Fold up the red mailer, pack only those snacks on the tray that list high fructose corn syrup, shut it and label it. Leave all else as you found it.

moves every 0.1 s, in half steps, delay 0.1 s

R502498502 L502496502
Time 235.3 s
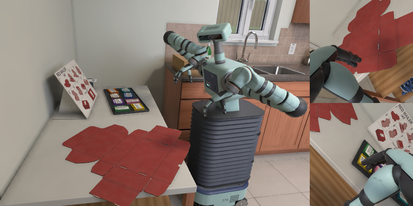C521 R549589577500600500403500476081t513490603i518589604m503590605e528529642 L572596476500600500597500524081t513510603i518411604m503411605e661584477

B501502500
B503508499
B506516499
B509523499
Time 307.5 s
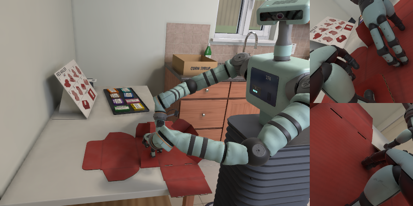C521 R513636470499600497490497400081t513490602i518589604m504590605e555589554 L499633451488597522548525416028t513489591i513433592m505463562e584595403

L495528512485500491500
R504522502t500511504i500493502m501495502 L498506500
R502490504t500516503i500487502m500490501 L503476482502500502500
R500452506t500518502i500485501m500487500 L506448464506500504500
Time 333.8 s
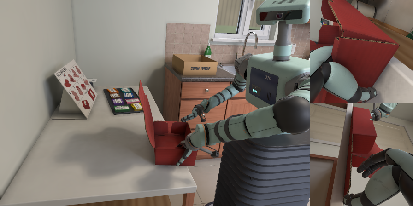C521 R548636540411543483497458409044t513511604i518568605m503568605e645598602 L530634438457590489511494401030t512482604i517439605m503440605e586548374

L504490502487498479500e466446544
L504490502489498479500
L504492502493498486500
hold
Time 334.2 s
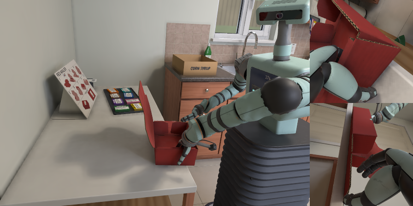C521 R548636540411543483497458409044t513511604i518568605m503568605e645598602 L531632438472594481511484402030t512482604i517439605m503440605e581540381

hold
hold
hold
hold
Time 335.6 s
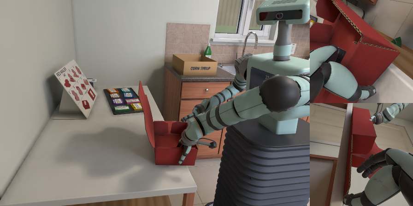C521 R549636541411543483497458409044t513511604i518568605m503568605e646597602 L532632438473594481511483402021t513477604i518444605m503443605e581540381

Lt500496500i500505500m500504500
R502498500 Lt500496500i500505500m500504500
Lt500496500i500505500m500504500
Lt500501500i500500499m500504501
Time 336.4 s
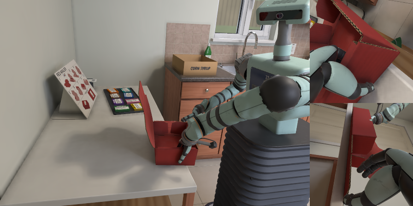C521 R549636541411543483497458409044t513511604i518568605m503568605e646597602 L532632438473594481511483402006t513469603i517451605m503449605e581540381

Lt502479491i499516493m501508496
Li499516493m500507497
L498504498502500508500
L494512496511502519500t502481491
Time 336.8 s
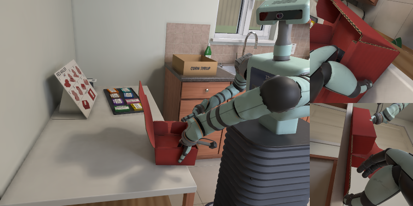C521 R549636541411543483497458409044t513511604i518568605m503568605e646597602 L532633438470594482511485402004t513468603i517452605m504451604e581540380

L498516496513502521500
L500520496507502514500
L498522496502502508500
L496526494502500506500
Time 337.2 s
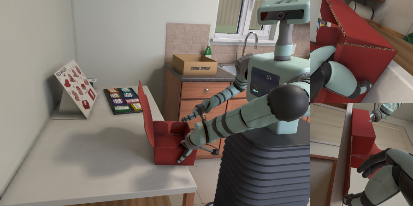C521 R549636541411543482497458409044t513511604i518568605m503568605e646598602 L531634438460591489511493401004t512469603i517453604m503452604e584544377

L496528494502500506500
L496528494500500506500t504478491i499513495m500504499
L496530492
L496530492500502502500
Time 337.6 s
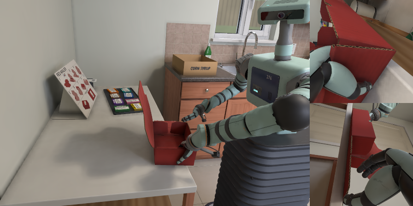C521 R549636541411543482497458410044t513511604i518568605m503568605e646598602 L531634438456589490512495401004t510470603i516455603m503453603e586550374

hold
hold
hold
hold
R494498496
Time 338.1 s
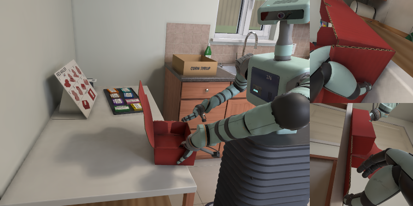C521 R549636541411543482497457410044t513511604i518568605m503568605e646598602 L531634439457590490511495401004t510470603i515455604m503453603e586549374

R492498494
hold
hold
L493526490
L493520490
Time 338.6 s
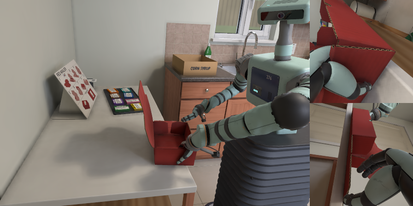C521 R549636541411543482497458410044t513511604i518568605m503568605e645598602 L531634439457590490511495401004t510470603i515455604m503453603e586549374

L494512492
L494504492
L494498492t504483494i501510496m500503499
Lt501494498i501504498m500501499
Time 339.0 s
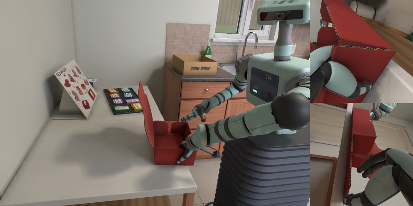C521 R548636540411543483497458409044t513511604i518568605m503568605e645598602 L531634438457590490511494401004t510470603i515454604m503452604e586548374

Lt499501500i500500499m500500499
L502500498t499501500i499499500m500499500
Lt500502500i499499500m500499500
Lt500502500i499498500m500498500
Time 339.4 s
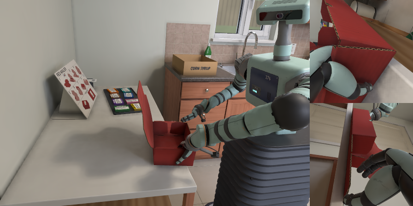C521 R548636540411543483497458409044t513511604i518568605m503568605e645598602 L530634438456589490511495401008t510472604i515452604m503451604e587548373

Lt500506500i500494500m500494500
Lt502510500i501488501m500491501
Lt503511500i502489501m500492501
Lt503509500i502494501m500494501
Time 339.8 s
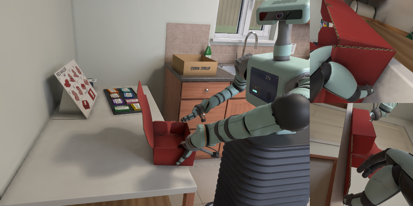C521 R548636540411543483497458409044t513511604i518568605m503568605e646598602 L530634438456589490511495401023t511479604i515443605m503444605e587549373

Lt501503500
Lt500499500i501500500
Lt500497501i501500500
hold
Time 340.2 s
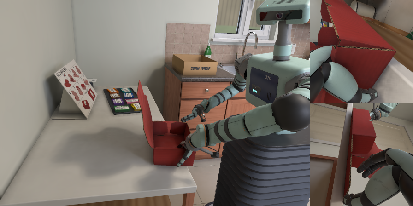C521 R548636540411543483497458409044t513511604i518568605m503568605e646598602 L530634438456589490511495401031t513483604i517440605m503439605e587549373

L502500500500500500500
L504496500495500490500
L506492502489498481500
L504490502487496479500e467450546
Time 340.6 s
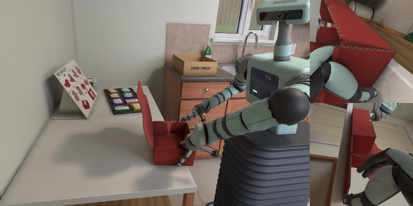C521 R548636540411543483497458409044t513511604i518568605m503568605e646598602 L531634438463592486511490401030t513482605i518440605m503439605e583542378

L504490502487496479500e482478527
L506492502491498486500e493496510
Le496502504
hold
